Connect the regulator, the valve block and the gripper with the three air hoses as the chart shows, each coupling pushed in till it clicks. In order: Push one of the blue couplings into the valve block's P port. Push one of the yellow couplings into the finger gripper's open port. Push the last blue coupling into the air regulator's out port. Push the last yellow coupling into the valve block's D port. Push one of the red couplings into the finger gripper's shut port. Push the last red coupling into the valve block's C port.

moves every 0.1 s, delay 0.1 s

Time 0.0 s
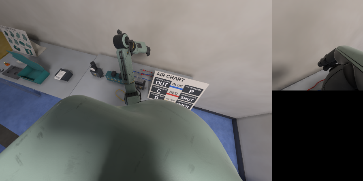C564 R503633397493593537595495532115t519487648i527625649m505626650r484626645e492646306

hold
Rm500498500
Ri497500500m500477498r500488501
Ri495500500m501448482r500451492
Ri493500499m502435455r502430465
Rm502453450r503440438
Rm502479464r504472444
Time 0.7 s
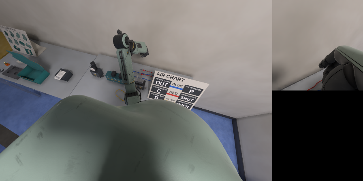C564 R503633397493593537595495531083t519487647i521622650m507557609r485554611e492646306

Rm501495485r501494469
Rm501498492
Ri500501500m500500494
R500507502500499500500t500503501i500497500
R499518505499496499500t500507501i500494500
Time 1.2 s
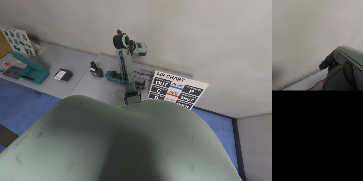C564 R503634397493593537595495532080t520487648i520620650m508552590r486548580e493646305

R498532508498494499500t500510501i500491500
R497544511497492499500t500511500i500490500
R497552514497490499500t500510500i500490500
R497556515497489499500t500510500i500489498
R497557514496488499500t500510500i500489492
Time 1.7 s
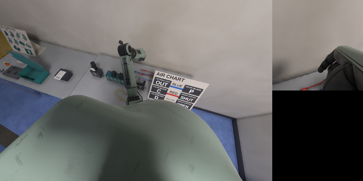C564 R501658404490595529588495547056t520503649i520604650m508553590r486548580e496652297

R497557513496488499500t500510496i501490487
R496556513497489499500t500511488i501491483
R496555512497489499500t501510484i502491488
R497550510497490499500t502508484i502491494
R497542509497491500500t502508491i502491499
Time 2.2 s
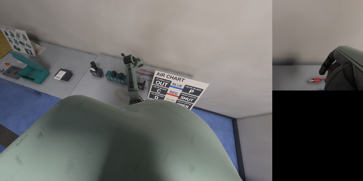C564 R499689410487597518576498565030t521520633i522587631m508553590r486548580e499654294

R497532507498493500500t501509496i501495500
R497523504499495500500t500510499i500496500
R498513502t500501499i500496498m500500499r500500498
Rt500495500i500499500m501500500r500500499
R500500500t500496499m500500501
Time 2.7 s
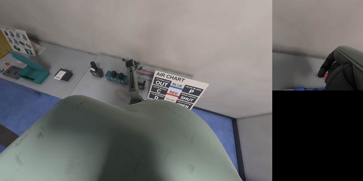C564 R498700412485598515571500571019t522527629i523579630m508552589r486548579e500654294

Rt500503500m500500501r500500501
hold
Rt500505500
Rt500502499i500497499m500500499
R500500500t501507498i501492497m500500496r500500497
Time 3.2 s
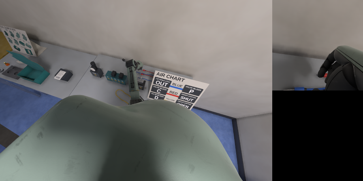C564 R498700412485598515571500571016t522531629i523580630m508552590r486548580e500654294

Rt500501500i500499500m500500499r501500500
Rt500500501i500503501m500500501r500500501
hold
hold
R497509503
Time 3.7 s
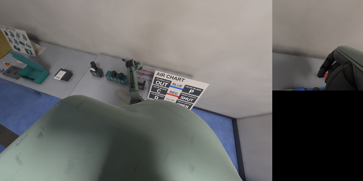C564 R498700412485598515571500571014t522533629i523580630m508552589r487548580e500654294

R494519507
R493525508
R494526508
R494526506
R495526504
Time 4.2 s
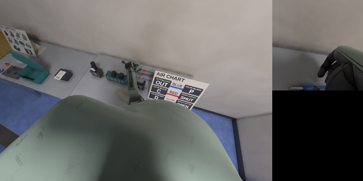C564 R495711416485598514571500571015t522532629i523580630m508552590r486548580e498652297

R496523503
R497517503
R499509502
R500503500
hold
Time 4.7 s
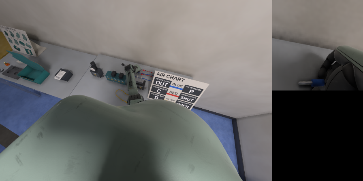C564 R493720417485598515571500571014t522533628i523580630m508552590r486548580e497650301

Rt500502500i500498500
Rt500505500i500495500
hold
Ri500495500
Ri501495500
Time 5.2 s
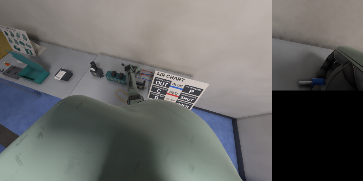C564 R493720417485598515571500571007t523537628i524575630m508552590r486548580e497650301

Ri501495500
Rt500500499i500498499r500500499
Rt501506497i501494496m500500497r500500497
Rt501512494i502489493m500499496r500500496
Rt501513494i502488493
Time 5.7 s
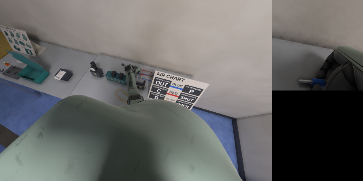C564 R493720417485598515571500571003t523539627i524570629m508552587r486549578e497650301

Rt501513495i502488495m500500496r500500496
Rt500508498i501492498m500500496
Rt500505499i501495500m500500496r500500497
Ri501495498m500500496r500501497
Rm500500496r500501497
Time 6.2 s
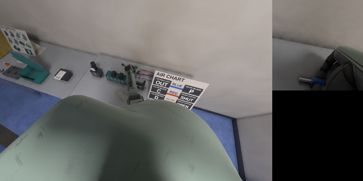C564 R493720417485598515571500571002t523540628i525570630m508552581r486549573e497650301

Ri501494497m500500496r500501497
Rm500501497r500501497
Rm500501498r500501497
R500500500m500502498r500501498
R500498500r500501499
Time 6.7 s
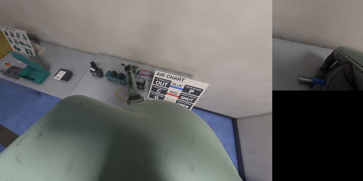C564 R493720417485598515571500571003t523540628i524570630m508553576r486551568e497650301

R500495500
R500488500t501507497i501493497
R500482500
R500481500
R500482500
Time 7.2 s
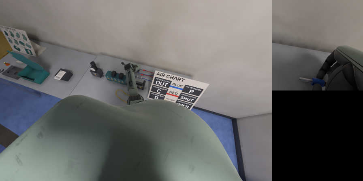C564 R493713417485598515571500571003t523540628i524570630m508554576r486551568e497651300

R500486500
R500491500
hold
hold
R503485500501501504500
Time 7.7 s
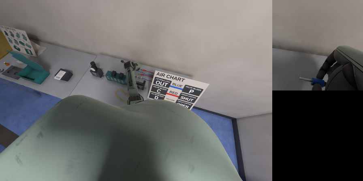C564 R493709417485598515571500571003t523540628i524570630m508554576r486551568e497651299

R505468500504503508500
R508453499506504512500t500508497i501492497
R509443498507504515500t501510497i502491496
R509438499507505516500t501512496i502489495
R508438499507505516500t501513494i503487493
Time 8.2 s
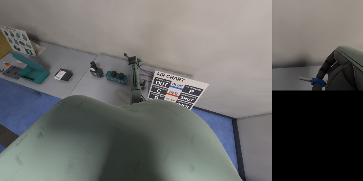C564 R496683417465590527575509565002t523541628i524570631m508554576r486551568e502653296

R506438498508504515500t501514493i503486492
R505438497508504514500t501515492i503484491
R504437496508505514500
R502437496508505513500t501516492i500483490
R500437496508505512500t502516492
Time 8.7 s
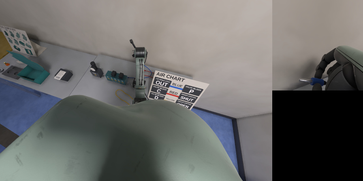C564 R498652416448574543577518561001t523541628i529569631m508554576r486551568e506653297

R499438495508505512500
R497438495508504511500
R495438494509504509500
R494438493509505509500
R493438492508505508500
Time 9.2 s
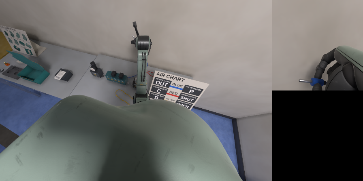C564 R496613413440553560579524557001t522541628i529569631m508554576r486551568e506647306

R492438492508505507500t504516492
R491439493508505507500
R490439492508505507500
R489439492509505507500
R489439492509505506500
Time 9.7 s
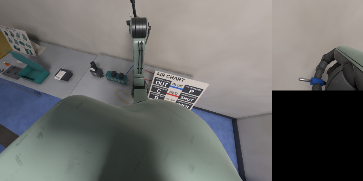C564 R491578409441534574581526553001t524541628i529569631m508554576r486551568e502635319

R489440491508504505500
R490445492507504505500
R491452493507504505500
R493462494506504504500
R495472496504503502500
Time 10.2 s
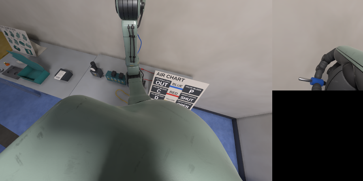C564 R486550405445518582583527549002t524541628i529569631m508554576r486551568e494620330

R497485498502501501500
Rt503513494i498487493r500501499
Rt503508497i497491496m500500499
Rt502508497i498492496
Ri500493496
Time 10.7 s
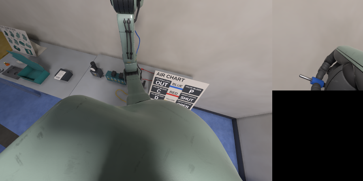C564 R485546405446516582583527549002t526540629i524569631m508554575r486552567e492618332

Rm500500501
hold
hold
hold
hold
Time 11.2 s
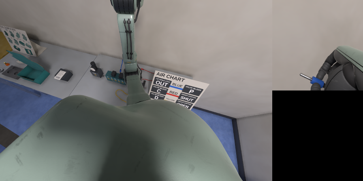C564 R486546405446516582583527549002t526541629i524570631m508554576r486552567e492618332

hold
Rt499507497
hold
hold
hold
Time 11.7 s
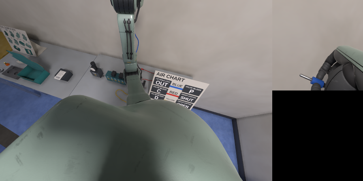C564 R486546405446516582583527549002t525541629i524570631m508554576r486552567e492618332

hold
hold
hold
hold
hold
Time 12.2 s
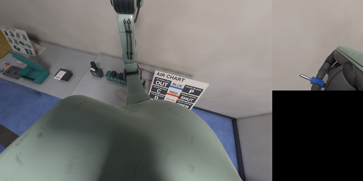C564 R486546405446516582583527549002t525541629i524570631m508554576r486552567e492618332

hold
hold
hold
hold
hold
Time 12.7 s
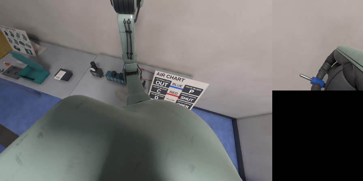C564 R486546405446516582583527549002t525541629i524570631m508554576r486552567e492618332

hold
hold
hold
hold
hold
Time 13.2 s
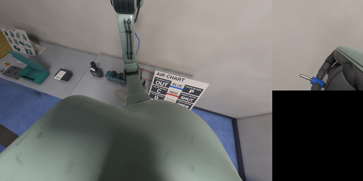C564 R486546405446516582583527549002t525541629i524570631m508554576r486552567e492618332

Rt499507497i502492496
hold
hold
hold
hold
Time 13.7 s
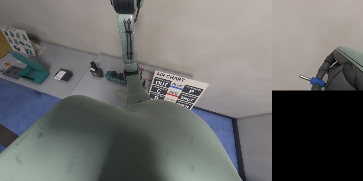C564 R486546405446516582583527549002t524541629i525570631m508554576r486552567e492618332

hold
hold
hold
hold
hold
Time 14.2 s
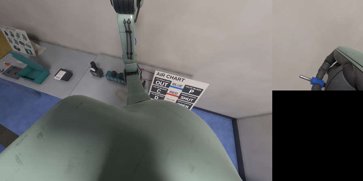C564 R486546405446516582583527549002t524541629i525570631m508554576r486552567e492618332

hold
hold
hold
hold
R492500489502500499500
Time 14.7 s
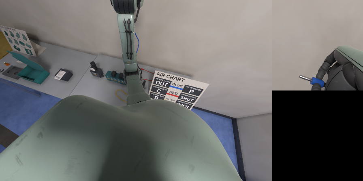C564 R486546405446516582583527549002t524541629i525570631m508554576r486552567e492618332

R482501477504501498500
R471501465506501497500t499508497i501490495
R462501458507500496500t499510496i501489494
R455503458506500495500t500511495i502487493
R452504463505500495500t501514493i503485491
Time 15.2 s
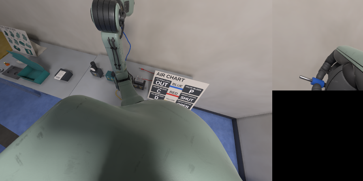C564 R469547387447511584585516551002t523541629i524570631m508554576r486552567e474626321

R447505471503499496500t501516492i503484490
R442507478501498496500
R439508487498498496500i502484490
R438509496496497496500t502513494i495487492
R438510503495496497500t504508497i494492496m500500499
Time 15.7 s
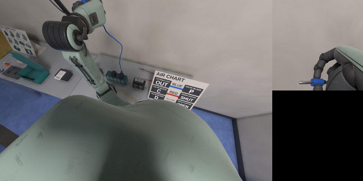C564 R438551377446516582584510553001t521541628i526569630m508554576r486552567e452628304

R439511507493496497500
R441513510492497497500t503511495i502490495
R442516512491497498500t502513494i502489494
R442518514490496498500t503515493i503487493m500500501
R444521516489495499500t503516492i503486492
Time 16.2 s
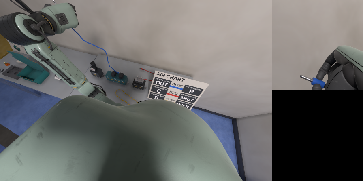C564 R407559382443529577582514556002t523540629i524569630m508554575r486552567e441623299

R447526517488496500500t503517491i503485491
R451531516487496500500
R459539514485496502500t502516492
R468548511484497504500
R483555506485498506500
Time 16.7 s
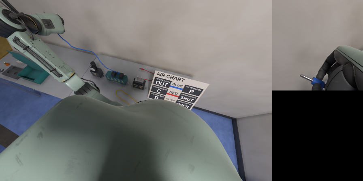C564 R379580390437547562577531555001t523541628i524569630m508554576r486552567e435613301

R497560501485499507500
R508561497486500507500
R516560493487501507500
R521559490488503507500
R523558488489503507500
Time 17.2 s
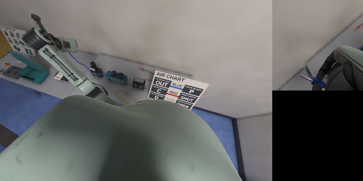C564 R382614387431552551573553544001t523541628i525569630m508554576r486552567e446628299

R524557487489504506500t502515493i502486492
R525556487489504505500t502516492i503485491
R526555486488505504500t502515493i503486492
R525555486488506504500t502516492i503485491
R523556486488507503500
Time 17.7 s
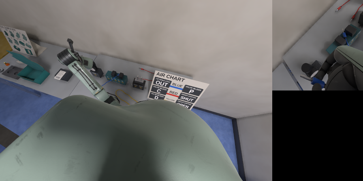C564 R396645379430555546569568524001t523541628i526569631m508554576r486552567e462645291

R521556485488507503500t502515493
R521556485487507502500t503515493
R520557486487508501500t504512494i497488493m500500499
R518558487486509500500t504509496i496491495
R517558488486509500500t504508496i497492495
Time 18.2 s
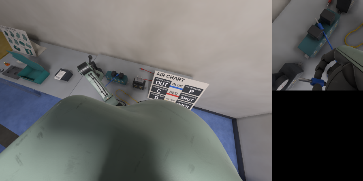C564 R407677371435563542568573496001t523541629i527569630m508554575r486552567e473653284

R516556490486508500500t503510495i499491495
R515554493487507500500t502512494i501490494
R513546498490506501500t502514494i502488494m500500501
R511538502493505501500t502516493i503487493
R509528503495503501500t502517492i503486492
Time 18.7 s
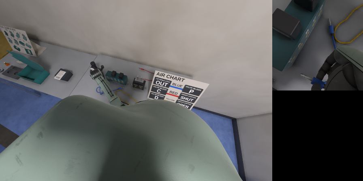C564 R414703368439570537565571474002t525541629i524569630m508554575r486552567e477655283

R506518503496502501500i503485492
R504509502t502515493i501486492
Rt501511495i499489494m500500499
Rt501507497i496492496
Ri499493496
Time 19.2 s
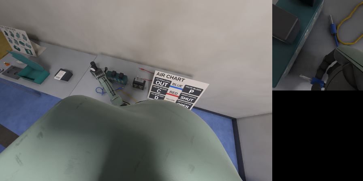C564 R416710369439571535564570469002t525541629i525569631m508554575r486552567e479655285

hold
Ri501494497
hold
hold
R500500500
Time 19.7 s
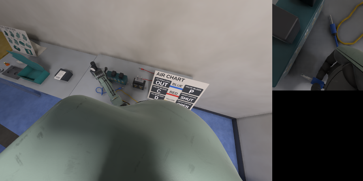C564 R416710369439571535564570469002t525540629i524569631m508554575r486552567e479655285

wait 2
R502500503506500498500
R505500507511499497500
R507500510511499497500t500509496i501492496m500500501
R507500513508500497500t500511495i501491495
R506500514t500510496i501492496
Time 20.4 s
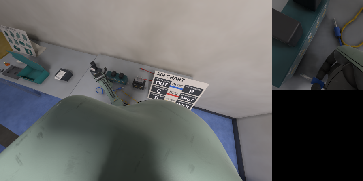C564 R419710373441568544567571479002t525540629i524569631m508554575r486552567e480656282

R505500513502501499500t500508497i501493497
R502500508
hold
hold
hold
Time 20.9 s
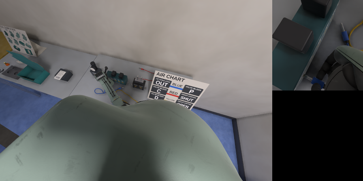C564 R420710378443568546568571480002t525541629i524570631m508554576r486552567e479655284

R500500500
hold
R501500502
R502500505
R502500508
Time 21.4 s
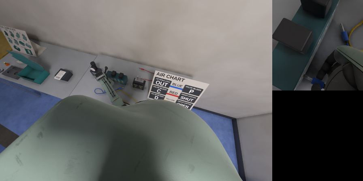C564 R421710378443568546568571480002t525541629i524570631m508554576r486552567e479655284

R503499509t500509495i502491495
R503499510t501511494i502489494
R503500509t501512494i502488494
R503499509t502514493i503486492
R503499511t502515493i503485492
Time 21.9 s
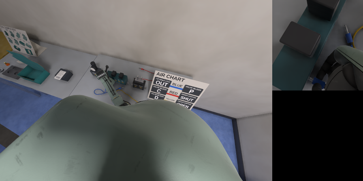C564 R422710382443568546568571480001t523541628i524569631m508554576r486552567e479654287

R503499512t502516492i503484491
R503499512
R503499511t503516492
R503499511t502515493
R504499513501499500500
